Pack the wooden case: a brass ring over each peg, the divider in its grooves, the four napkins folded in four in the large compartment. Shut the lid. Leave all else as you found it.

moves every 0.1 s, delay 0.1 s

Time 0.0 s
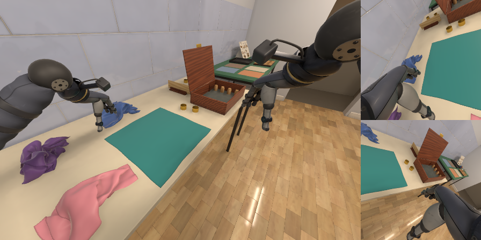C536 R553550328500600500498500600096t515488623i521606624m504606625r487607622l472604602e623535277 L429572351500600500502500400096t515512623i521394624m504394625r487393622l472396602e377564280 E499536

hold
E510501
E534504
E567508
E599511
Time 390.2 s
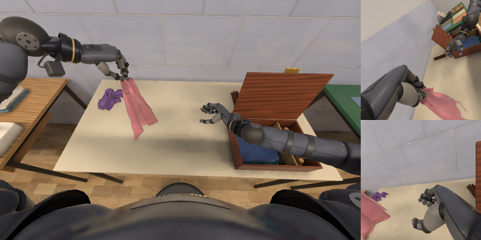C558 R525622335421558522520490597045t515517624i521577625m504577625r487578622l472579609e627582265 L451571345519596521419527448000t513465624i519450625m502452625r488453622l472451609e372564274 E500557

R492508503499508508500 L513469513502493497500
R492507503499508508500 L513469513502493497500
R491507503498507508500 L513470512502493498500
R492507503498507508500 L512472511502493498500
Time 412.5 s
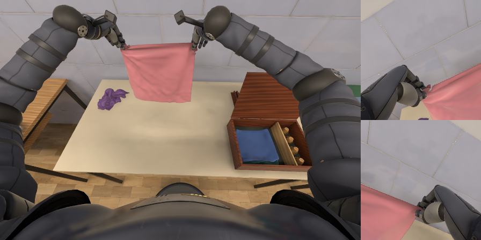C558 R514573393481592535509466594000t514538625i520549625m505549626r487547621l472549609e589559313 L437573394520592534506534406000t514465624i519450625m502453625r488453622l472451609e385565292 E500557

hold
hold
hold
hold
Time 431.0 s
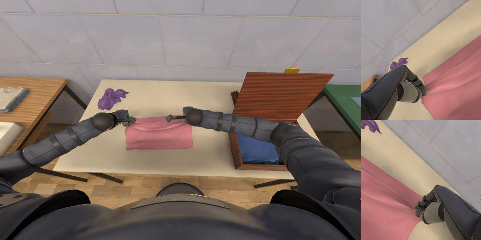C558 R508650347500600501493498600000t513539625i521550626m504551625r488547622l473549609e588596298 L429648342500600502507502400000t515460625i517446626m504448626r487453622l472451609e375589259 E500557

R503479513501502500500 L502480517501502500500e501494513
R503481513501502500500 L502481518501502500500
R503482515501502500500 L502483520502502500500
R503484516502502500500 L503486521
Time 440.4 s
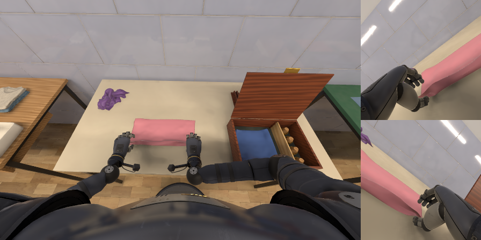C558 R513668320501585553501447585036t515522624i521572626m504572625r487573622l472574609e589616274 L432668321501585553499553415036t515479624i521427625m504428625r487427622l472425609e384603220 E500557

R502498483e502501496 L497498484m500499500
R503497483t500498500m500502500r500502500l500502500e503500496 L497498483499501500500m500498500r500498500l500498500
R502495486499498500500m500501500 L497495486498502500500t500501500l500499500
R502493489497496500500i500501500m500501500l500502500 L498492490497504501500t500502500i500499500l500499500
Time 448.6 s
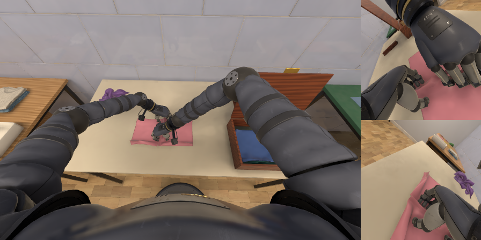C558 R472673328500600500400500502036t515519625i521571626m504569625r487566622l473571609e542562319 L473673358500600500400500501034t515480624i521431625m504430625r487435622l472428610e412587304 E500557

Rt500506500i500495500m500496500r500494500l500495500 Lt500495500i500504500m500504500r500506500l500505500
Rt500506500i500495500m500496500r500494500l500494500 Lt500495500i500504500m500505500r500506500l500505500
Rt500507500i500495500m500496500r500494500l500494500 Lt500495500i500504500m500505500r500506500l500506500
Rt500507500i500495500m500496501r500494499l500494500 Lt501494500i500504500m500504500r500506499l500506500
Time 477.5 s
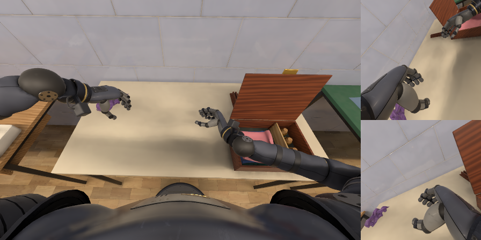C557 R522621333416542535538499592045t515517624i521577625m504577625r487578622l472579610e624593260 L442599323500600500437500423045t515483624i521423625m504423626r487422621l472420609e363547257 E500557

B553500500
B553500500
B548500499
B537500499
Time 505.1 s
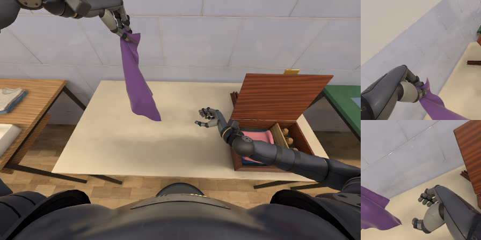C558 R522622332416542535538500592045t515517624i521577625m504577625r487578622l472579610e624593258 L459548359519592533447538424000t515460625i520450625m505450625r487453622l473451610e374535279 E500557

L500500499502513500500
L500500499501512500500
L501499499501512500500
L502500499502512499500e500504501
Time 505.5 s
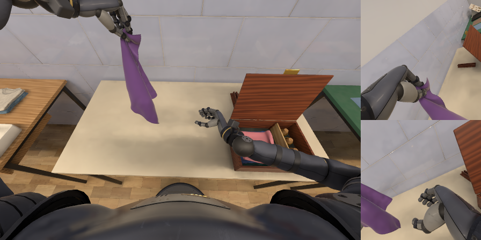C558 R522622332416542535538500592045t515517624i521577625m504577625r487578622l472579610e624593258 L459548359525592531434540436000t515460625i520450625m505450625r487453622l473451610e374538279 E500557

L501500499502512499500
L500500499502513500500
L501500498502513501500
L501500499501512500500
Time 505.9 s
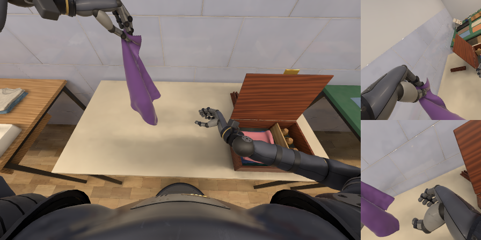C558 R522622332416542535538500592045t515517624i521577625m504577625r487578622l472579610e624593258 L460548359531591528425542449000t515460625i520450625m505450625r487453622l473451610e374539279 E500557

L501499500501512500500
L501499499502512500500
L501500499502512500500
L500500499502513500500
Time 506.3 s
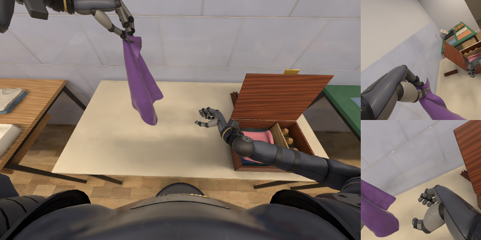C558 R522622332416542535538500592045t515517624i521577625m504577625r487578622l472579610e624593258 L460548358536590524416543467000t515460625i520450625m505450625r487453622l473451610e376543283 E500557

L500500499501513500500e507501510
L501500499501512500500
L501500500502512501500
L502500499502512501500
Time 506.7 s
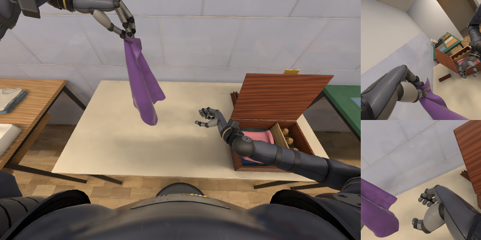C558 R522622332416542535538500592045t515517624i521577625m504577625r487578622l472579610e624593258 L461548357540590519411543483000t515460625i520450625m505450625r487453622l473451610e378543286 E500557

L501499499502512500500
L501500499501512500500
L501500500501512500500
L501500500502512500500
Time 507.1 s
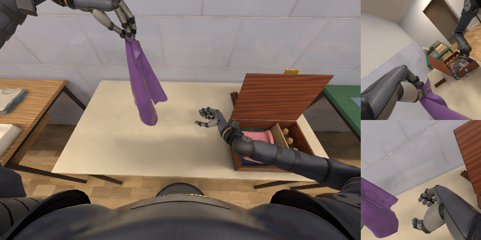C558 R522622332416542535538500592045t515517624i521577625m504577625r487578622l472579610e624593258 L461548357543589513410543503000t515460625i520450625m505450625r487453622l473451610e383545293 E500557

L501499499502512500500
L501499499501512501500
L502500499501512501500
L502500499502512500500e512496511
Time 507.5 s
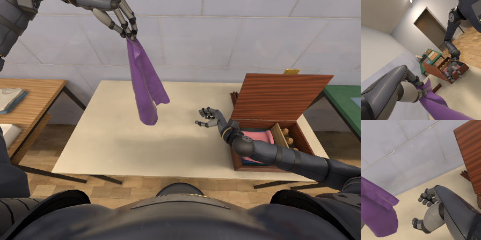C558 R522622332416542535538500592045t515517624i521577625m504577625r487578622l472579610e624593258 L462547356544589508412542520000t515460625i520450625m505450625r487453622l473451610e388545298 E500557

L501500500501509500500
L500499500501505500500
L500499499500503500500
hold
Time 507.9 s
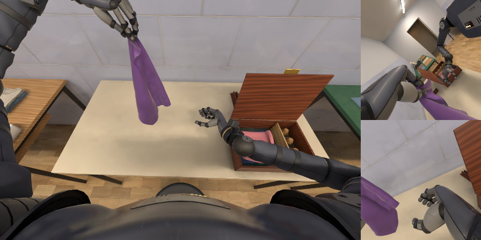C558 R522622332416542535538500592045t515517624i521577625m504577625r487578622l472579610e624593258 L462547356545589504415542531000t515459625i520450625m505450625r487453622l473451610e391544300 E500557

hold
hold
hold
hold
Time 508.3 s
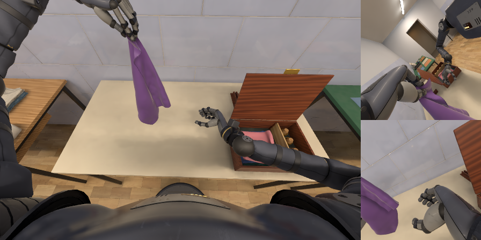C558 R522622332416542535538500592045t515517624i521577625m504577625r487578622l472579610e624593258 L462547356545589503415542532000t515459625i520450625m505450625r487453622l473451610e391544300 E500557

hold
hold
L500500500501500500500
hold
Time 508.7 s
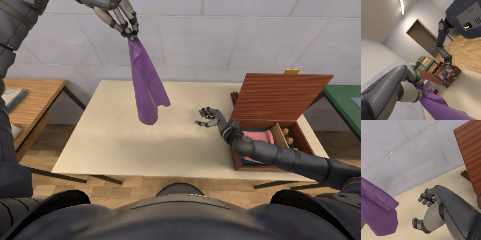C558 R522622332416542535538500592045t515517624i521577625m504577625r487578622l472579610e624593258 L462547356545589503415542532000t515459625i520450625m505450625r487453622l473451610e391544300 E500557

hold
hold
hold
hold
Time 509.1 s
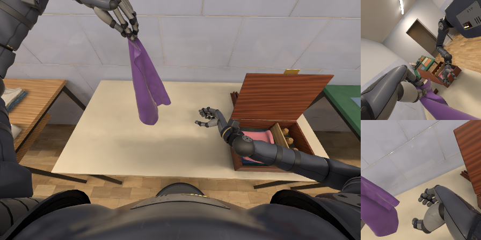C558 R522622332416542535538500592045t515517624i521577625m504577625r487578622l472579610e624593258 L462547356545589504415542532000t515459625i520450625m505450625r487453622l473451610e391544300 E500557

hold
hold
hold
hold
hold
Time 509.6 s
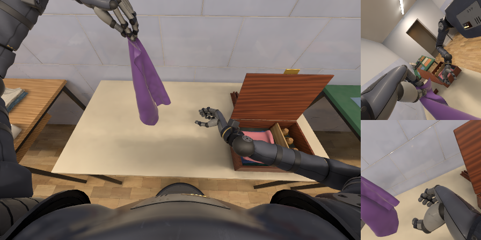C558 R522622332416542535538500592045t515517624i521577625m504577625r487578622l472579610e624593258 L462547356545589504415542532000t515459625i520450625m505450625r487453622l473451610e391544300 E500557

hold
hold
hold
hold
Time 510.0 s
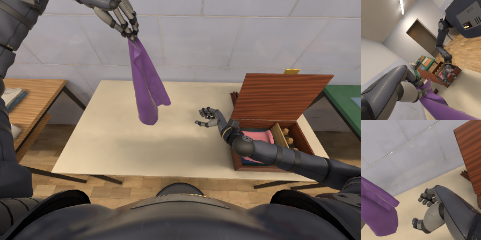C558 R522622332416542535538500592045t515517624i521577625m504577625r487578622l472579610e624593258 L462547356545589504415542532000t515459625i520450625m505450625r487453622l473451610e391544300 E500557

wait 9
R498500502500499502500 L500497500
R495499504501498504500t500501500i500499500r500499500 L500493499
R491499507502497507500t500500501e493511497 L500489499
R488499510502496509500r500498500l500499500e488518494 L501485499
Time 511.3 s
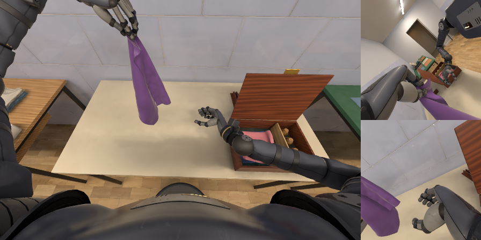C558 R521621334414538533536500593044t515517624i521577625m504577625r487578622l472579610e622595258 L462545356545589504415542532000t515459625i520450625m505450625r487453622l473451610e391543300 E500557

R487498511502496510500t501505500i500498500m500498500r500499500e485522492 L501483499
R487498512503496511500t501501500i500499500m500499500r500499500l500498500e482525491 L501482499
R486498512503496511500t501506499i500497500m500498500e479527491 L501482499
R486498512503495511500t500501500i500499500m501500500r500499500e476527491 L500482499
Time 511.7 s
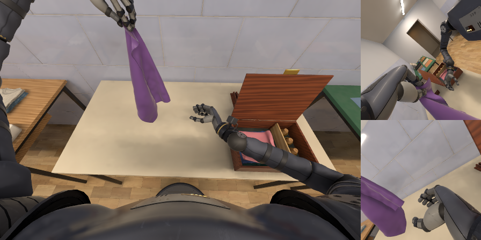C558 R514621339407523528530502595041t515520624i521575625m504576625r487576622l472578610e615606255 L463538356545589504415542532000t515459625i520450625m505450625r487453622l473451610e393539301 E500557

R487498512503495511500t500499500m500499500r500499500e474526492 L500482500
R487499512502496511500t499499500r500498500l500499500e473524494 L501482499
R486499512502496511500t500499500m500498500 L501482499
R486498512503496511500m501500500l500498500 L501482499
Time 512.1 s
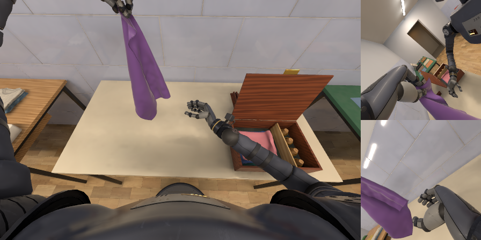C558 R509619343403508522523503597039t515520624i521574625m504575625r487575622l472577610e606614253 L463531356545589504415542532000t515459625i520450625m505450625r487453622l473451610e395536302 E500557

R486498512503496511500t500505500i500497500m500499500r500499500 L500482499
R485498512502496511500t500501500i500498500m500498500r500499500 L501483499
R485498512502495511500t500506499i500497500 L501482499
R486498512503495511500t500499500i499500500m499500500r500499500l500499500 L500483499
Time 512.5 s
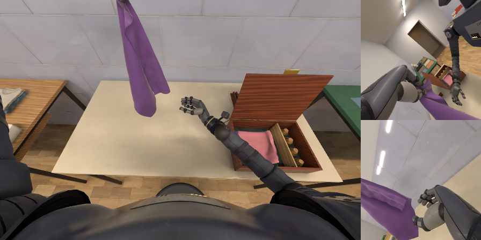C558 R501618349402488515515502599035t515523624i521572625m504573625r487573622l472575610e590624254 L463523355545589504415542532000t515459625i520450625m505450625r487453622l473451610e399531304 E500557

R486498512503496511500i500499500m500499500r500499500 L501483499
R486498511502496510500t500498500m500499500r500499500 L501484500
R490498509502497507500t500499500 L500487499
R493499505501498505500 L501491499
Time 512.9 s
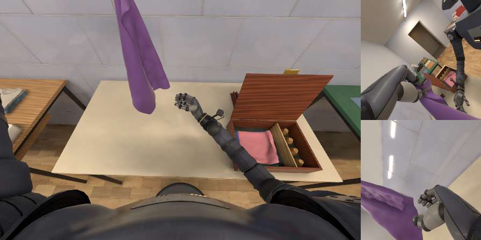C558 R495616354404472507507500600034t515523624i521571625m504572625r487572622l472575610e578627258 L463515355545589504415542532000t515459625i520450625m505450625r487453622l473451610e402527304 E500557

R497500502
hold
hold
hold
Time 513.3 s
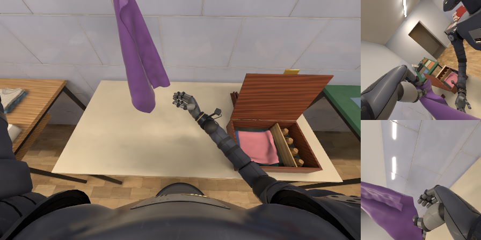C558 R494616355405469506506500600034t515522624i521571625m504571625r487572622l472575610e577627259 L463514355545589504415542532000t515459625i520450625m505450625r487453622l473451610e402526304 E500557

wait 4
R497498501500500501500
R492496502500500502500r500499500l500499500
R487494503501500503500
R483493504501500504500e486501507
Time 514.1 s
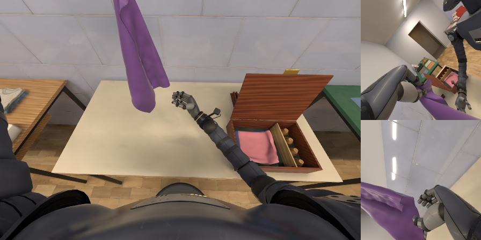C558 R493615355406468506506500600034t515522624i521571625m504571625r487572622l472574610e575627259 L463514355545589504415542532000t515459625i520450625m505450625r487453622l473451610e402526304 E500557

R481492505500500504500t500504500i500498500m500499500
R481492505500500504500t500501500i500499500l500499500
R482491504500500504500t500505500i500497500m500498500
R483491504500500504500t500499500i500501500m500499500
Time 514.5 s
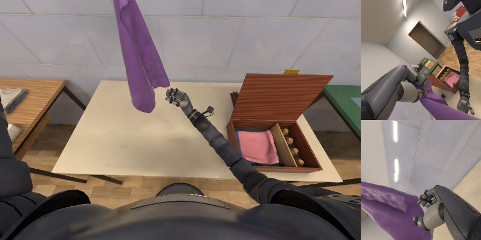C558 R484611357408461505506499600031t515524624i521570625m504571625r487571622l472573610e566628263 L463514355545589504415542532000t515459625i520450625m505450625r487453622l473451610e402526304 E500557

R486490503500500503500i500501500
R490489502500501502500m500501500
R492489501
R493489501500500501500
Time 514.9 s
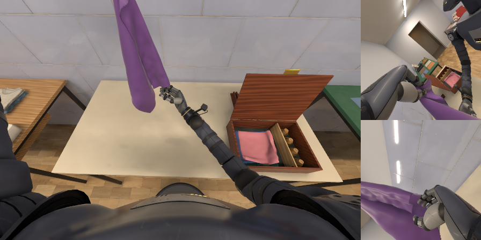C558 R478607359410457506507500600031t515524624i521570625m504570625r487571622l472573610e561628265 L463514355545589504415542532000t515459625i520450625m505450625r487453622l473451610e402526304 E500557

R493488501
R494488500
R494489500
R494490501
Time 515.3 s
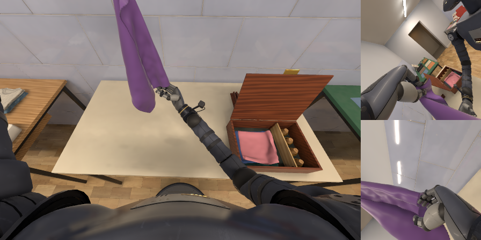C558 R476602359410457506507500600032t515524624i521570625m504571625r487571622l472573610e560627266 L463514355545589504415542532000t515459625i520450625m505450625r487453622l473451610e402526304 E500557

R495491501500500501500
R497494500
hold
hold
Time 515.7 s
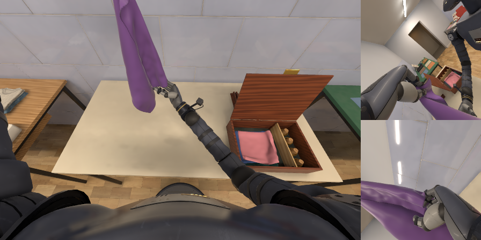C558 R474598359410456506507500600032t515524624i521570625m504571625r487571622l472573610e559627267 L463514355545589504415542532000t515459625i520450625m505450625r487453622l473451610e402526304 E500557

hold
hold
hold
hold
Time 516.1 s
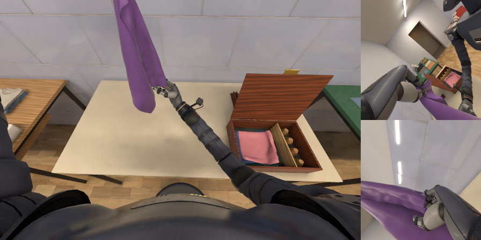C558 R474598359410456506507500600032t515524624i521570625m504571625r487571622l472573610e559627267 L463514355545589504415542532000t515459625i520450625m505450625r487453622l473451610e402526304 E500557

hold
hold
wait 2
Rt500504500i500495500m500495500r500495500l500496500
hold
